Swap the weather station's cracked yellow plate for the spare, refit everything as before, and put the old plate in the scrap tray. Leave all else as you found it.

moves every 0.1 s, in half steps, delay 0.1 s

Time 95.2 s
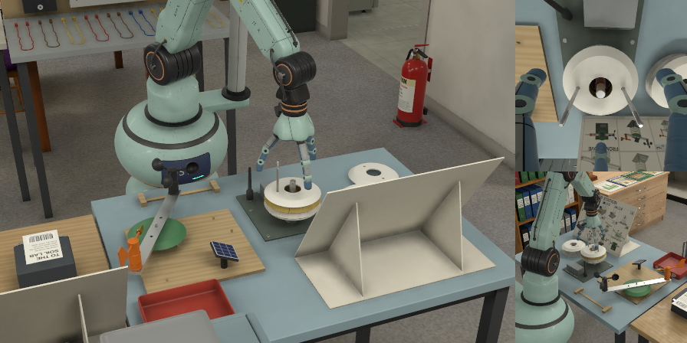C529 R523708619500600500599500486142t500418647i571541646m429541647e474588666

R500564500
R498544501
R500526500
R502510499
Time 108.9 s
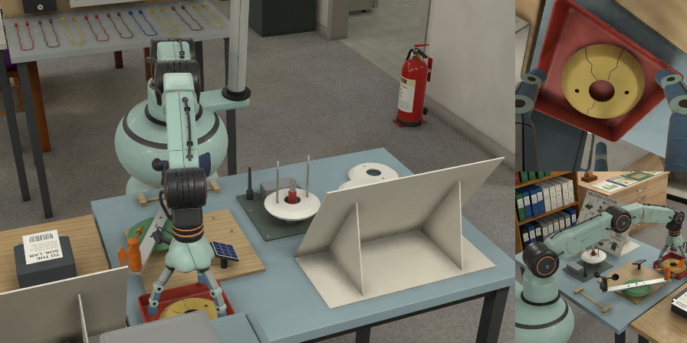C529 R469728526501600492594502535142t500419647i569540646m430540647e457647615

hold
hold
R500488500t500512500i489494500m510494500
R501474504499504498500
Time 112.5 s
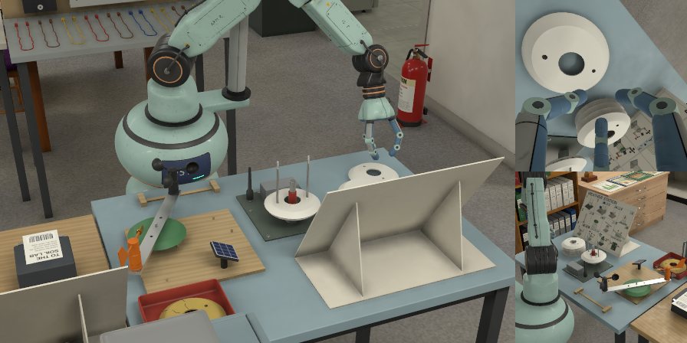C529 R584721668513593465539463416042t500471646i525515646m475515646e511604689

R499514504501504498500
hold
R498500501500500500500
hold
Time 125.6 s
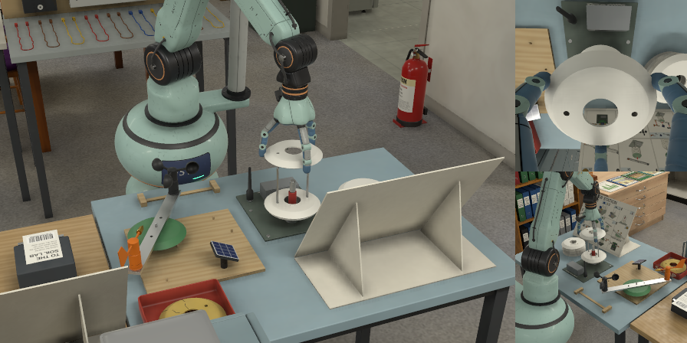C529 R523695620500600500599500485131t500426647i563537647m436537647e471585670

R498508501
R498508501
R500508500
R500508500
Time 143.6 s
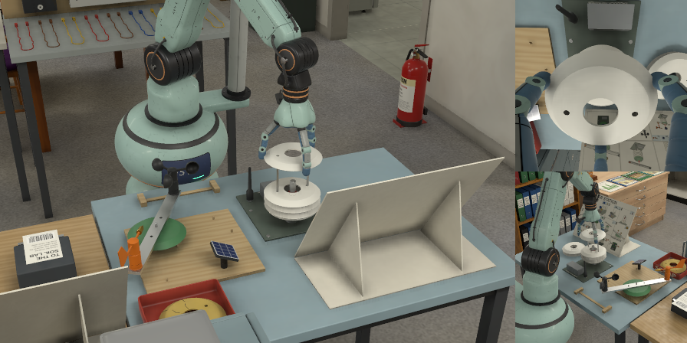C529 R523697619499600499599501485131t500426647i564536647m437536647e471585670

R500508500
R500506500
hold
hold
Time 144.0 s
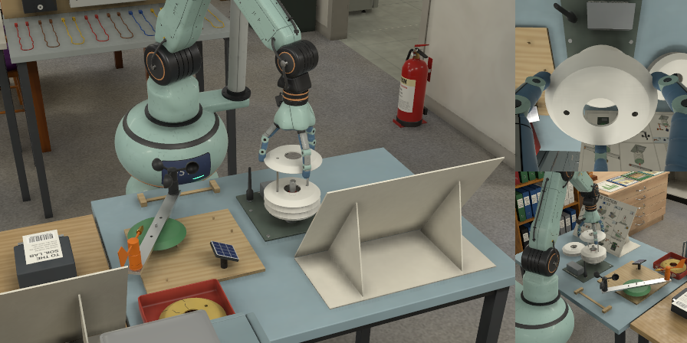C529 R522699619499600499599501485131t500426647i564536647m437536647e472586669

R500500500
hold
R500508500
R500520500
R500538500
R500556500
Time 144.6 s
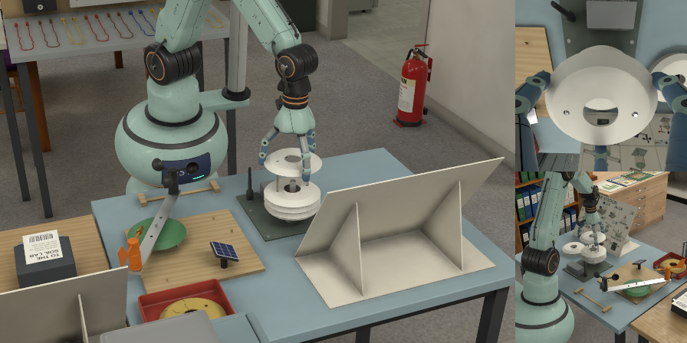C529 R523702619499600499599501485131t500426647i564536647m437536647e473586668

R500564500
R500554500
R500540500
R500528500
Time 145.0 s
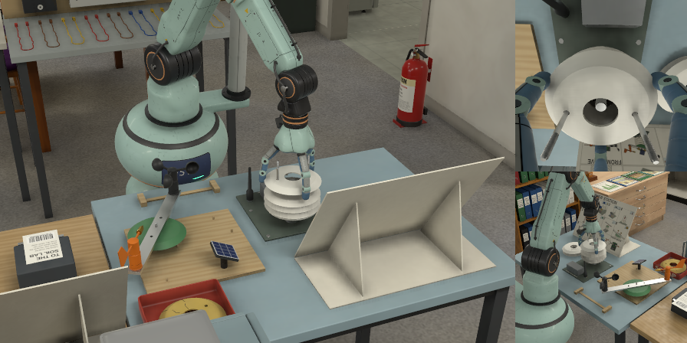C529 R523714620498600499599502485131t500426647i563536647m437536647e477591663

R500518500
R498508501
hold
hold
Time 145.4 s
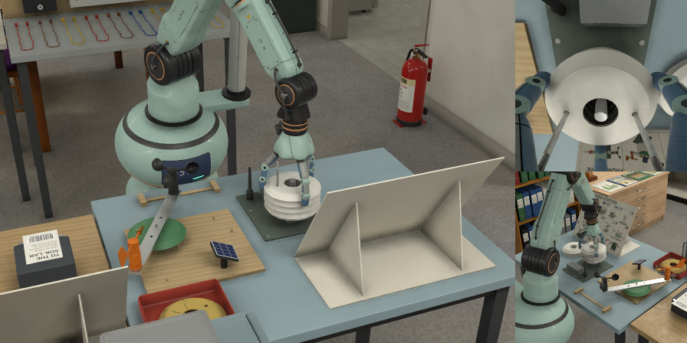C529 R522717620498600499599501485131t500426647i563536647m437536647e479592662

hold
Rt500502500i497498501m502498501
Rt500501500i500500501m500500501
Rt500498500i502501500m498501500
Rt500496500i504502500m497502500
Rt500493500i507504500m494504500
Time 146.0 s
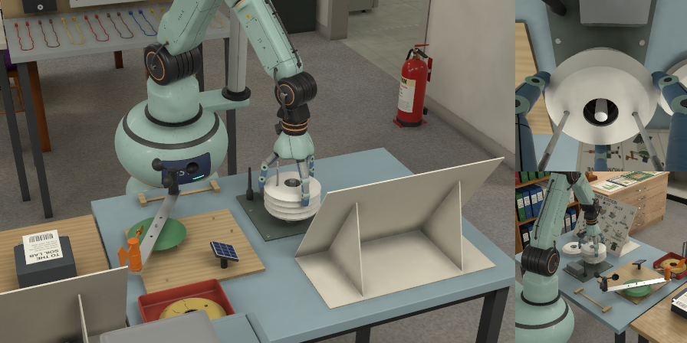C529 R522717619499600499599501485134t500424647i565537647m435537647e479592662

hold
Ri503502500
hold
R500492500i499500500
R500478500
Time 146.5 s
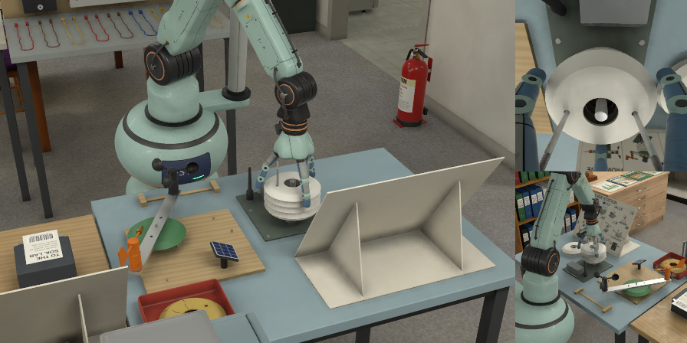C529 R522717619499600499599501485142t500418647i572541647m429541647e479592662

R500454500
R500424500
R512414505
R535426513
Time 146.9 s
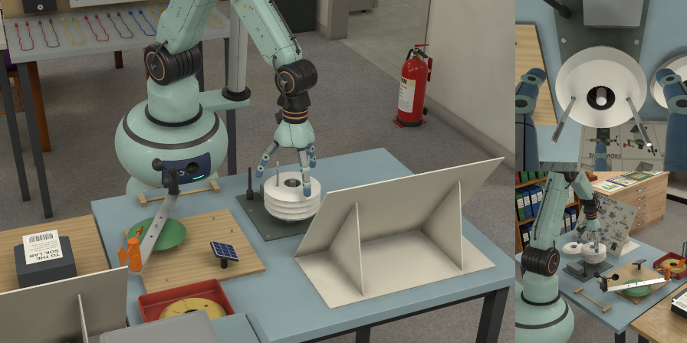C529 R523707619499600499599501485142t500418647i571541647m429541647e475588666

R567454523
R600490532
R617526538502500499500
R616550536
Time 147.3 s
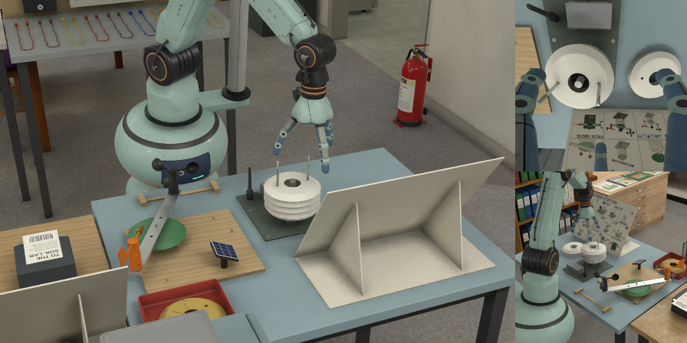C529 R536697624498600499599501485142t500418647i571541647m429541647e478588669

R606570528501500498500
R595588521
R583596514501500496500
R565594509
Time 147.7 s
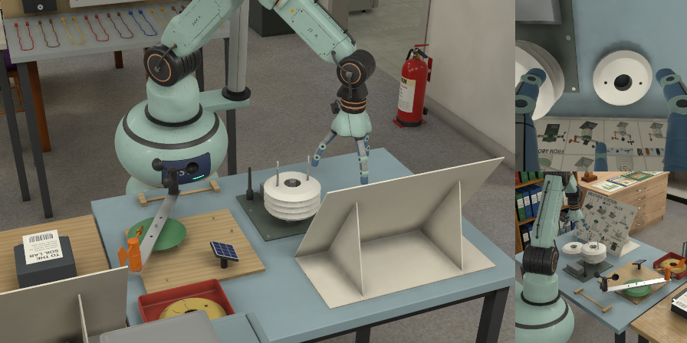C529 R560711631498600500599502485142t500418647i571541647m429541647e496601666

R543580506
R519558503
R504534499
R499514498
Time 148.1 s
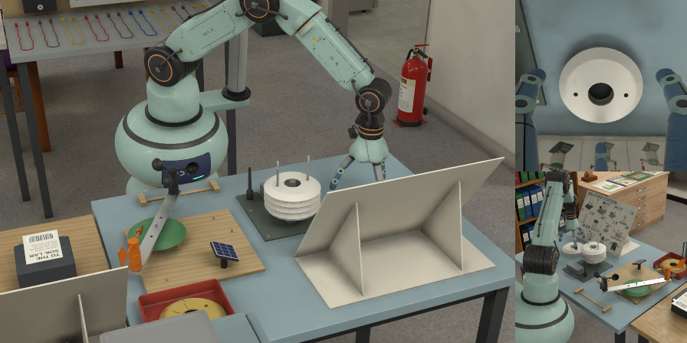C529 R570728633499600500599501485142t500418647i571541647m429541647e507613663

hold
hold
R500516500
R500532500
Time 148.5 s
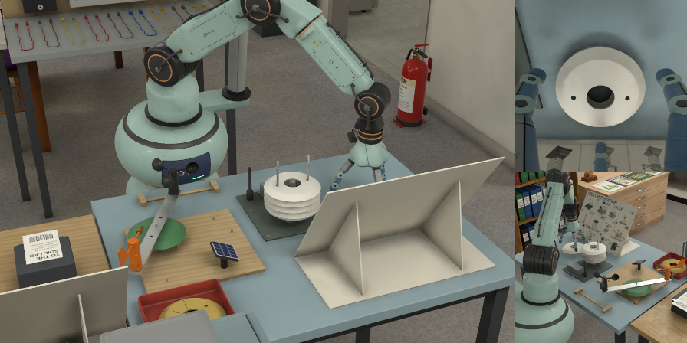C529 R570730632500600500599500485142t500418647i571541647m429541647e507614663

R500540500
R500536500
R499522498
hold
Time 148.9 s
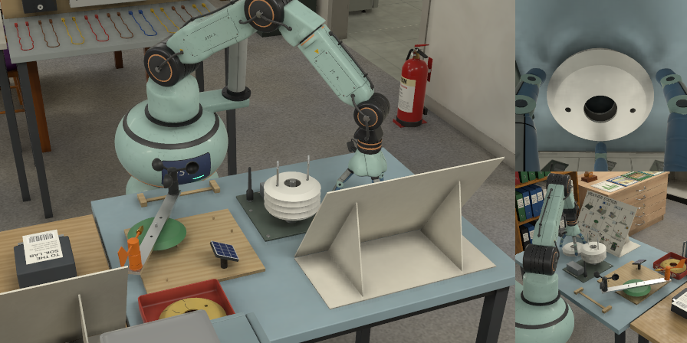C529 R570737633500600500599500485142t500418647i571541647m429541647e510618661

hold
hold
Rt500512500i490494500m510494500
hold
Rt500511499i491495499m508496499
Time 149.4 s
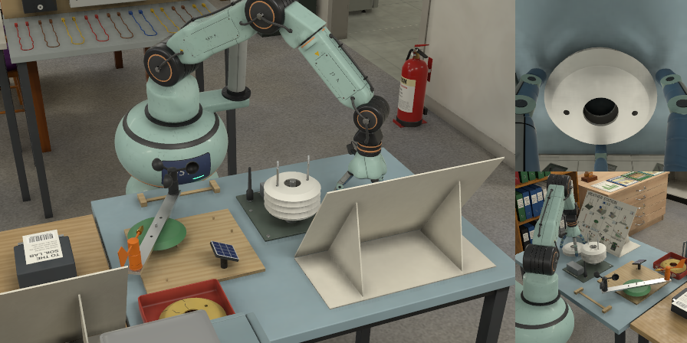C529 R570738632500600500599500485142t500420647i569540647m431539648e510619661

Rt500499500i500500501m499501500
Rt500500502i495497503m504498503
hold
R501492502t500504501i493495501m507496501
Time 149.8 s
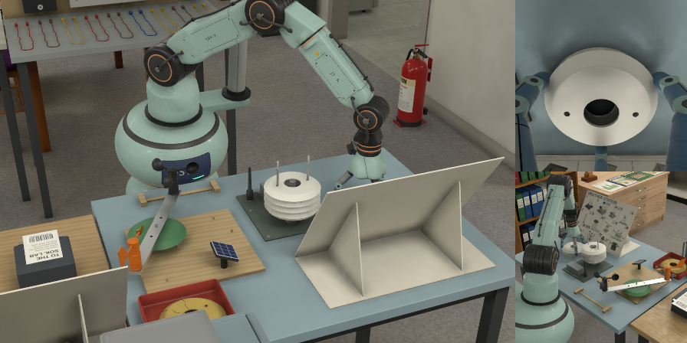C529 R570738632500600500599500485133t500425647i564538647m435537647e510619661

R501478502i495497501m506497501
R497454503t500505500m505497500
R494426508t500505501
R482404511i494497501
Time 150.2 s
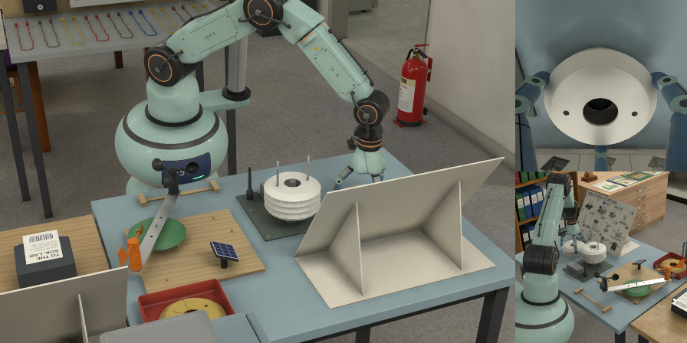C529 R570733633500600500599500485131t500425647i563536647m437536648e508615662

R466388505
R448386494
R432394482
R419404471
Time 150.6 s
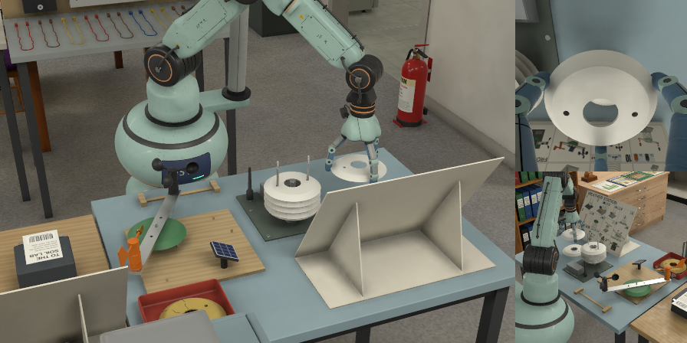C529 R563710633501600499599499485131t500426647i563537647m436536647e497601667

R411416465
R401430459
R392448456
R391476460
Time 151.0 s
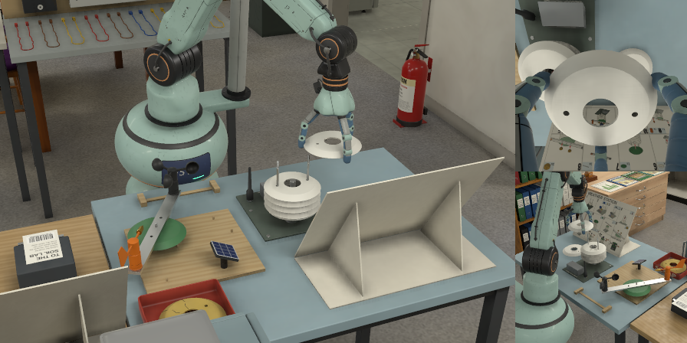C529 R544691626501600500599499485131t500426647i563537647m436536647e480588670

R403510471
R433532484
R469536494i495496502m505496502
R492526500
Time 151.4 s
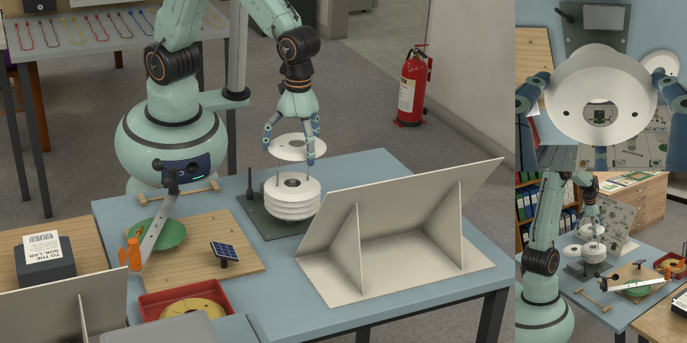C529 R524691619501600500599499485131t500426647i563537647m436536647e470584671

R500512500
R500502500
hold
hold
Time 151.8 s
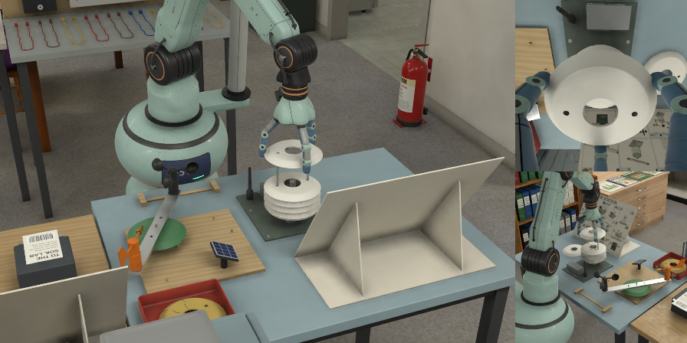C529 R523695619500600500599500485131t500426647i563536647m436536647e470585670

R500502500
R500506500
R500508500
R500508500
R500508500
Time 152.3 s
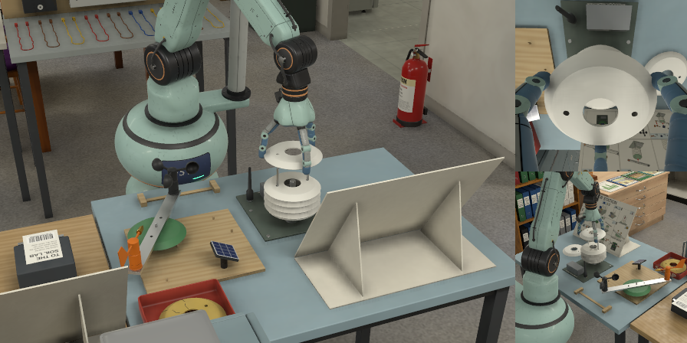C529 R523696619500600500599500485131t500426647i563536647m436536647e471585670

R500508500i496496501
R500508500
R500508500
R500506500
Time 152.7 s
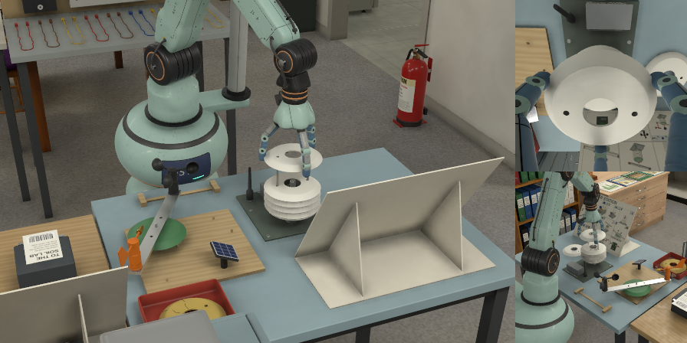C529 R523698619500600500599500485131t500425647i564536647m436536647e471585669

hold
hold
hold
R500518500
R500538500
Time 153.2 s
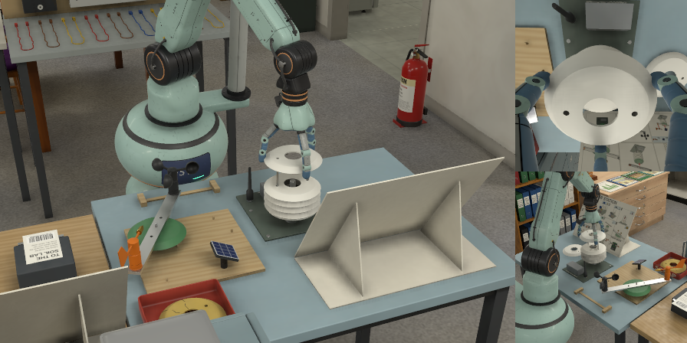C529 R523699619500600500599500485131t500425647i564536647m436536648e472586669

R500552500
R500558500
R500546500
R500532500
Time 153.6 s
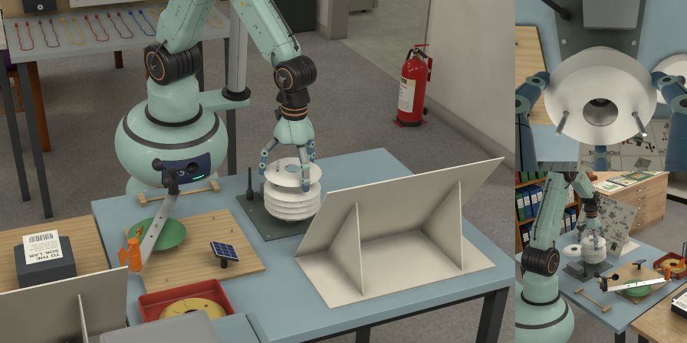C529 R523709619500600500599500485131t500425647i564536647m437536648e475589665

R500516500
hold
hold
hold
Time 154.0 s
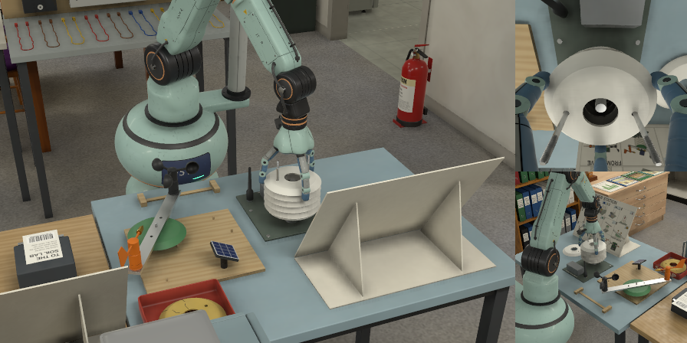C529 R523713619500600500599500485131t500425647i564536647m437536648e477591663

Rt500502501i497498501m503498501
Rt500501500i500500501m500500501
Rt500498500i502501500m498501500
Rt500496500i504502500m496502500
Rt500496500
Rt500497500
Ri501501500m499501500
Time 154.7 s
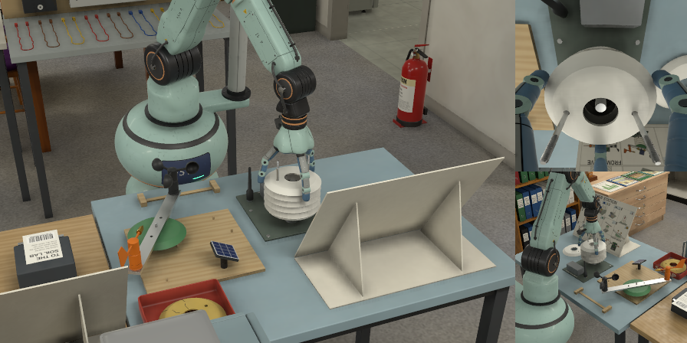C529 R523713619500600500599500485141t500420647i568538647m432538647e477591663

hold
R500492500i501501500m499501500
R500478500m499501500
R500466500m500501500
R499462502m500501500
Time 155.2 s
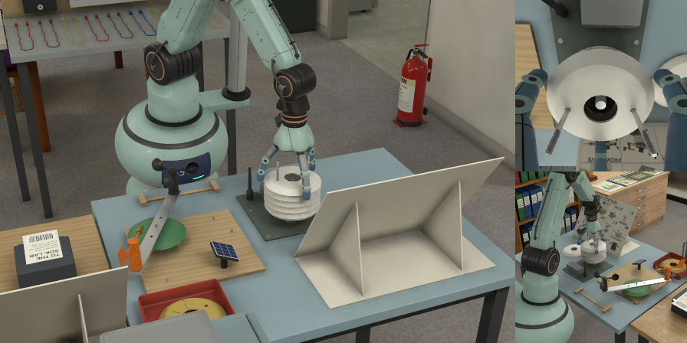C529 R523711619500600500599500485142t500420647i569539647m431539647e476590664

R500472500
R500488500
hold
hold
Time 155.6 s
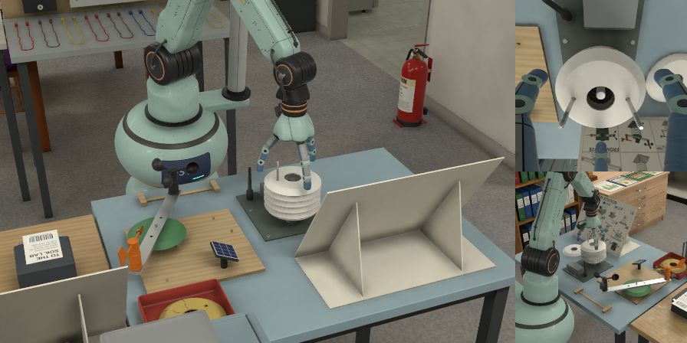C529 R523705620500600500599500485142t500420647i569540647m431540647e474588667

R500498500t500512500i490495500m509495500
R500494500
R500488500t500510499i491495499m508495499
R500482500t500506499i492495499m507496499
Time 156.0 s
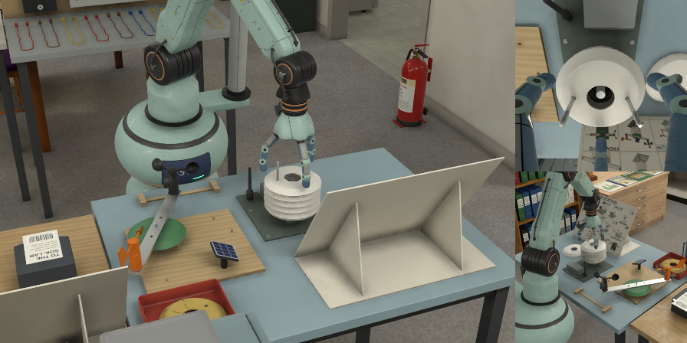C529 R523705620500600500599500485124t500431647i560535647m439535648e474588667

R500476500t500505499i491495499m508495499
R502472499500502500500t500505500i490494500m509495500
R511472503498508499500t500506500i489494500m510494500
R523476506496512499500t500507500i489494500m510494500
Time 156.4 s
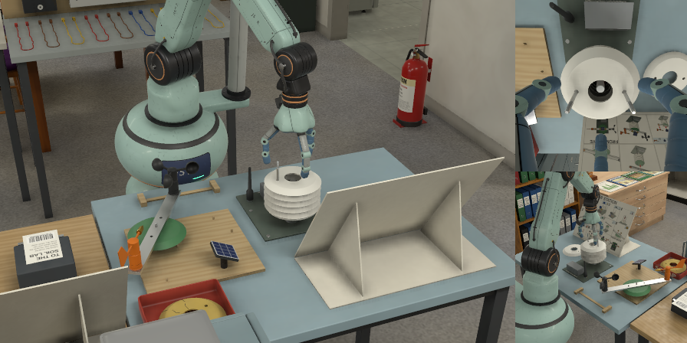C529 R523699620500600500599500484105t500437646i550529646m448530647e472586669

R533482507496516499500t500508500i489494500m510494500
R544488508495518497500t500508500i489494500m510494500
R551496511495518495500t500508500i490494500m510494500
R555502511493520496500t500508500i490494500m510494500
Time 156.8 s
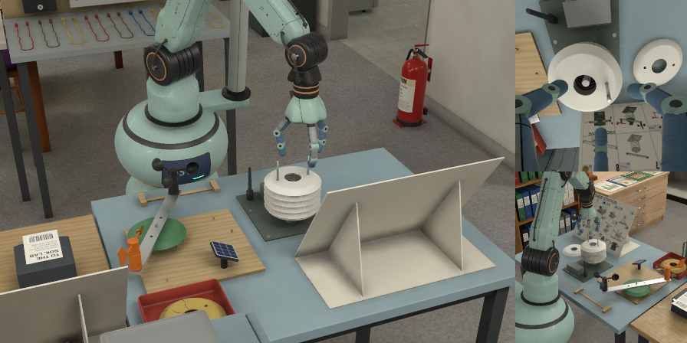C529 R531696621501600495596497472079t500447646i537522647m460523647e473586671

R555506511493522496500t500510500i490494500m511494500
R553510510494524493500t500512500i496498500m511494500
R552516508493524491500t500512500i496498500m505497500
R550518507492526492500t500512500i497498500m504498500
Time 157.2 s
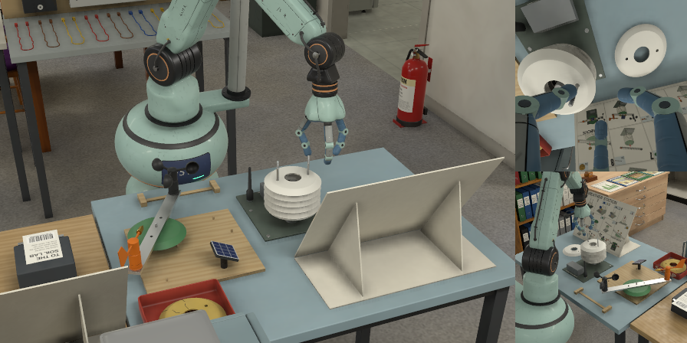C529 R543697623504599490589492456055t500459646i528516647m472516647e479588671

R548520507492526492500t500501500m503499499
R544524508491528490500t500503499i493496498m508495498
R541528505491530490500t500501500i499499500m501499500
R538528504493528490500t500506499i496498498m504497498
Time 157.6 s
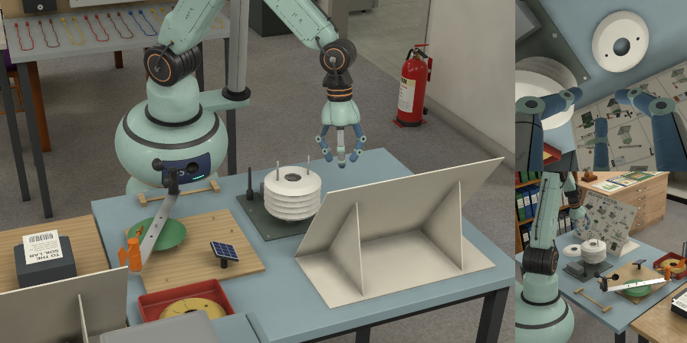C529 R553702625507598482577483439043t500466646i523513646m477513646e485591671

R538530502492528488500t500503501i502501501m497502501
R537530504492528488500t500499500i501501500m499501500
R537532504492528488500t500502500i497498500m503499500
R536532502493526490500i502501501m498501501
